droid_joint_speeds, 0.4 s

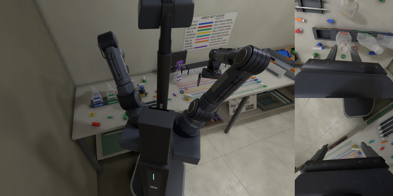R joints -3 -1 1 118 -22 66 13, 332 -252 319, 0 0 -100, 0 100 0, 110. L joints 11 20 -16 103 -17 49 14, 407 396 216, 1 1 -100, -49 87 0, 42. Torso joints 578. Base. Camera -536 -69 970, 70 20 -69, 24 -97 -3

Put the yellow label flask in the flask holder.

[0.00, 0.00, 0.00, 0.00, 0.00, 0.00, 0.00, 0.00, -0.14, -0.69, 0.10, 0.58, -0.23, 0.20, -0.39, 0.56, 0.000, 0.000, 0.000, 0.000]
